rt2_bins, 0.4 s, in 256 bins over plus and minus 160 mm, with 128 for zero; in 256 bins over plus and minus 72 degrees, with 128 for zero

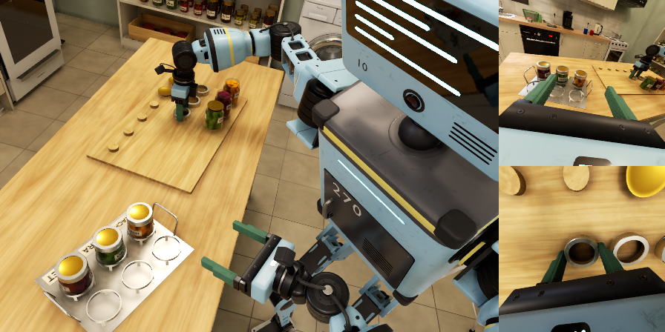R 201 -685 27, 0 1 -100, -65 -76 -1, 59. L 406 -83 200, 42 -89 -17, -91 -42 0, 92. Base. Camera 648 208 786, -48 -53 -70, -83 54 16

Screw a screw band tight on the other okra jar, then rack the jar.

0 128 128 136 128 128 128 141 128 128 128 128 128 128 42 128 128 128
